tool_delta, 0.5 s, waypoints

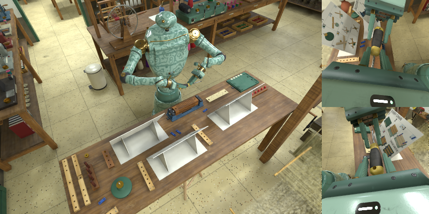R 120 1001 1111, 89 42 18, 35 -36 -87, 41. L 174 993 1135, -68 53 -51, -36 37 86, 26. Base. Camera 1279, -4 74 67, 100 6 0

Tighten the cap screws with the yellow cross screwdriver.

R500500499500500500474 L500500500500500500526 B500500500
